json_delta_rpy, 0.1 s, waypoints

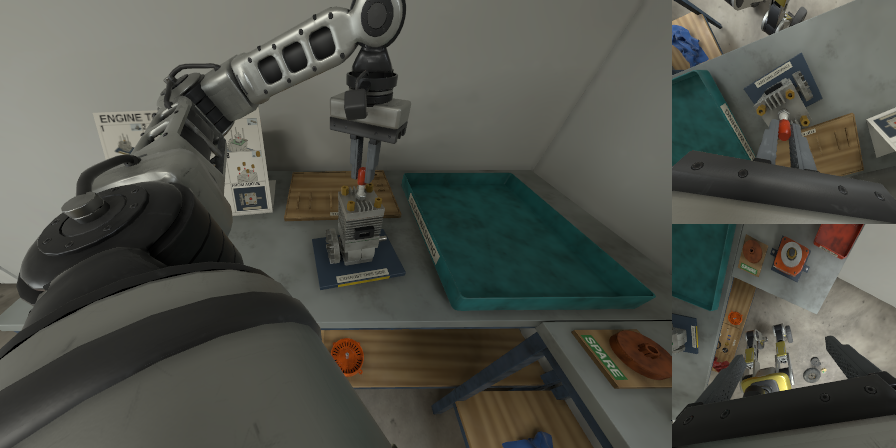R 346 -208 421, 0 0 -100, 0 -100 0, 110. L 348 326 238, 0 0 -100, -36 93 0, 16. Base. Head 53 42. Camera 90 66 441, 45 59 -67, 80 -60 0

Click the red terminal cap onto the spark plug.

{"right": {"position": {"x": 0.9, "y": 1.1, "z": 0.0}}, "left": {"position": {"x": -1.6, "y": 1.1, "z": -6.0}, "rotation": {"roll": -0.2, "pitch": 0.2, "yaw": 0.6}, "grip": 0.09}, "base": {"forward": 0.8, "left": 0.0, "turn_left": 0.0}, "head": {"pan": -0.7, "tilt": -0.2}}
